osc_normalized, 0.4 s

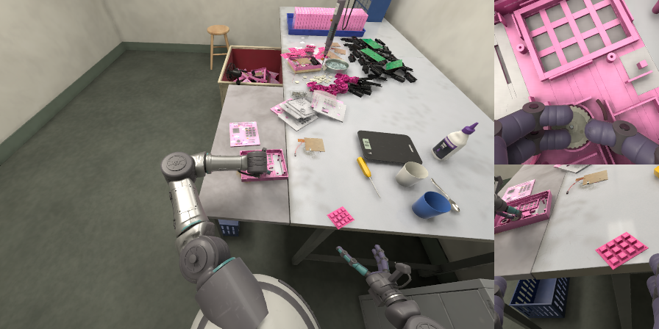R 305 -25 126, 50 77 -39, 78 -60 -19, 83, tips 0 -50 96, 8 49 97, -8 49 97. L 347 359 9, 40 30 -87, 44 -89 -10, 6, tips 0 10 83, 8 -8 84, -8 -8 84. Camera 28 57 610, 39 47 -79, 77 -64 0

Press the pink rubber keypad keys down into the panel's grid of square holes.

[0.000, 0.000, 0.000, 0.000, 0.000, 0.000, -1.00, 0.000, 0.000, 0.000, 0.000, 0.000, 0.000, 0.000, 0.000, 0.000, 0.000, -0.003, 0.233, 0.000, 0.000, 0.000, 0.87, 0.000, 0.006, 0.015, 0.000, -0.017, 0.013, 0.000, -0.014, 0.010]
